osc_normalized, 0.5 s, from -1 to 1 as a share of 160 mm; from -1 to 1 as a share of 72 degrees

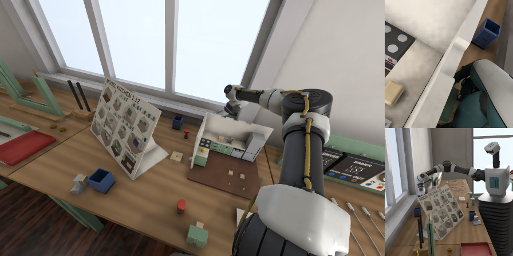R 408 -587 64, -25 9 -96, 85 51 -17, 47, tips 15 4 124, 15 89 126, 6 43 74, -10 40 66, -21 39 59. Base. Head -45 30. Camera 145 -70 503, 51 -61 -61, -70 -71 13

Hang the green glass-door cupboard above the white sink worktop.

[0.002, 0.001, -0.018, 0.000, 0.000, 0.000, 0.02, 0.000, 0.000, 0.000, 0.000, 0.000, 0.000, 0.000, 0.000, 0.000, 0.000, 0.000, 0.000, 0.000, 0.000, 0.000, 0.000, 0.000, 0.000, 0.000, 0.000]
